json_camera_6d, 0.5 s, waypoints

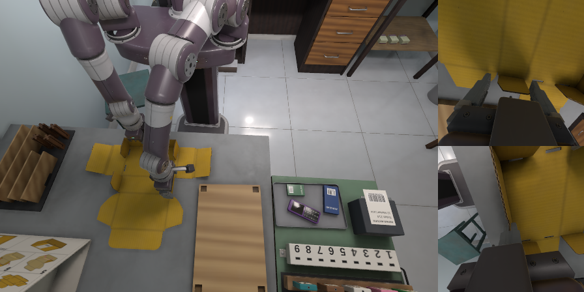R -299 -23 849, 1 46 89, -5 89 -46, 3. L -179 142 784, 0 45 89, 5 -89 45, 84. Base. Camera 799, -1 -45 -89
{"right": {"position": [-0.299, -0.023, 0.849], "rotation": [0.999, 0.039, -0.031, -0.049, 0.888, -0.458], "gripper": 0.003}, "left": {"position": [-0.179, 0.142, 0.784], "rotation": [-0.999, -0.044, 0.026, 0.051, -0.892, 0.449], "gripper": 0.084}, "base": [0.000, 0.000, 0.000]}

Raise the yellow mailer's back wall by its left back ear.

{"right": {"position": [-0.299, -0.021, 0.856], "rotation": [0.998, 0.044, -0.034, -0.055, 0.889, -0.454], "gripper": 0.000}, "left": {"position": [-0.178, 0.100, 0.783], "rotation": [-0.999, -0.032, 0.029, 0.041, -0.905, 0.424], "gripper": 0.084}, "base": [0.000, 0.000, 0.000]}
